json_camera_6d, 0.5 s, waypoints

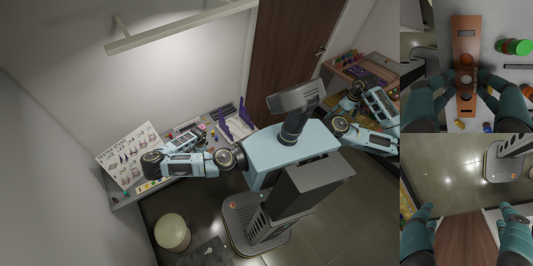R 722 -85 1038, 7 58 81, -96 27 -10, 112, tips 19 -66 131, 19 66 131, -19 66 131, -19 -66 131. L 9 135 1194, 9 58 81, -47 -69 55, 37, tips 19 26 131, 19 -27 131, -19 -26 131, -19 27 131. Base. Camera 1061, -8 -58 -81
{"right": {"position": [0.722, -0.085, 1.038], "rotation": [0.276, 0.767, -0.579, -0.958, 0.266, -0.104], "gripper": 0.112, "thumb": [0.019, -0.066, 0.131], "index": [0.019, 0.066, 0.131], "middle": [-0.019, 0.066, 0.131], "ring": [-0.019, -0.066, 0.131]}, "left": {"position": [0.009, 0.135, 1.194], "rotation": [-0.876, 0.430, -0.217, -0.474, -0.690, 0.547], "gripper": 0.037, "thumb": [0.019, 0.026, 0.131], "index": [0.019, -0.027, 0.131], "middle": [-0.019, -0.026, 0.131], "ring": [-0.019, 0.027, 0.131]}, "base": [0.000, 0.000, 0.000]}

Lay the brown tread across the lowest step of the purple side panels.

{"right": {"position": [0.722, -0.085, 1.037], "rotation": [0.276, 0.767, -0.579, -0.958, 0.266, -0.104], "gripper": 0.112, "thumb": [0.019, -0.066, 0.131], "index": [0.019, 0.066, 0.131], "middle": [-0.019, 0.066, 0.131], "ring": [-0.019, -0.066, 0.131]}, "left": {"position": [0.054, 0.040, 1.115], "rotation": [-0.992, -0.027, 0.124, 0.094, -0.811, 0.578], "gripper": 0.022, "thumb": [0.019, 0.020, 0.130], "index": [0.019, -0.018, 0.129], "middle": [-0.019, -0.017, 0.129], "ring": [-0.019, 0.017, 0.129]}, "base": [0.000, 0.000, 0.000]}
